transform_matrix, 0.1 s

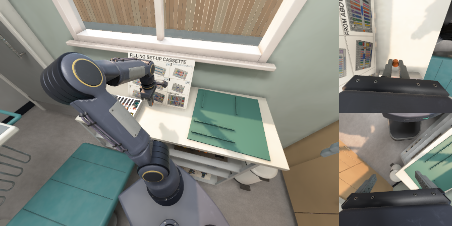R 413 -167 309, 0 0 -100, 0 100 0, 110. L 237 508 103, 0 0 -100, -79 -61 0, 17. Base. Head 52 52. Camera 18 60 621, 39 49 -78, 78 -62 0
right matrix: -1.000 0.000 -0.003 0.413 0.000 1.000 0.000 -0.167 0.003 0.000 -1.000 0.309; gripper: 0.110
left matrix: 0.608 -0.794 0.003 0.237 -0.794 -0.608 -0.005 0.508 0.006 0.001 -1.000 0.103; gripper: 0.017
base: 0.000 0.000 0.000
head: 0.899 0.901

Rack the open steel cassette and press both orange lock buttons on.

right matrix: -1.000 0.001 -0.001 0.413 0.001 1.000 -0.001 -0.167 0.001 -0.001 -1.000 0.309
left matrix: 0.609 -0.793 -0.001 0.192 -0.793 -0.609 0.001 0.555 -0.001 0.000 -1.000 0.104; gripper: 0.008
